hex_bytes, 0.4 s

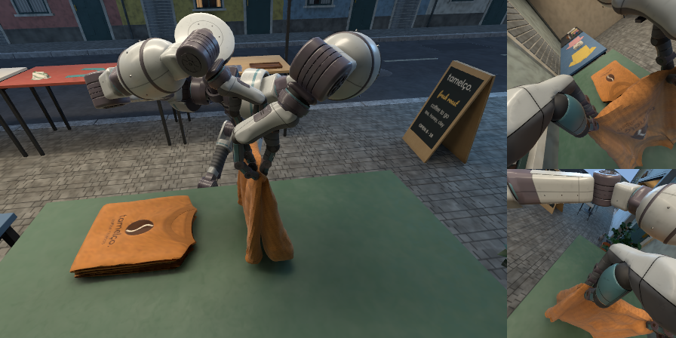R -19 343 661, 1 100 0, 99 -1 12, 3, tips 21 41 153, 30 64 155, 7 64 155. L 1 343 460, 1 100 0, 99 -1 13, 0, tips 21 -41 154, 31 -62 155, 7 -62 154. Base. Camera 690, -1 60 80, 100 2 0

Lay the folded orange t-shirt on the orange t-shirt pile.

800800800800800800FFF800800800800800800800800800800800800800800800FF28008008008008008008008008008C24C57FA
